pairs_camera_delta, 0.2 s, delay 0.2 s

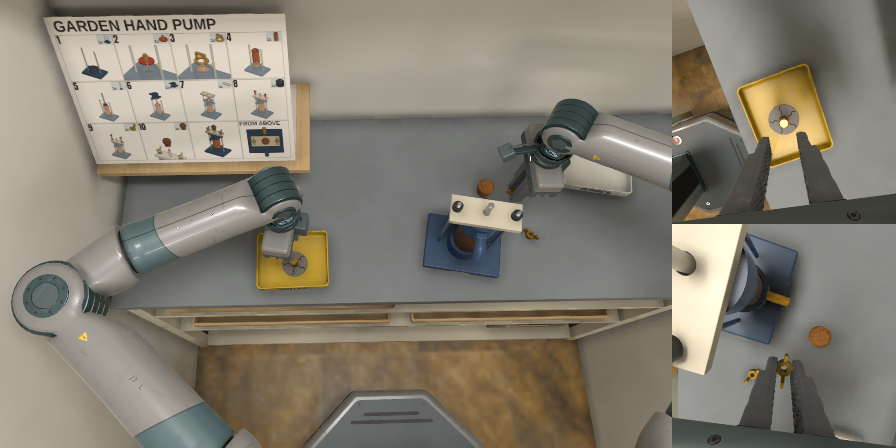R 378 -69 1067, 0 34 94, 0 -94 34, 17. L -93 45 1029, 1 35 94, 16 -93 35, 32. Base. Camera 1916, 0 -35 -94

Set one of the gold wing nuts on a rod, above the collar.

R: position x=-57 y=-10 z=-101 rotation rx=-0.4 ry=-5.7 rz=-15.3 grip=-9 | L: position x=+0 y=+0 z=+0 rotation rx=+0.0 ry=-0.1 rz=+0.0
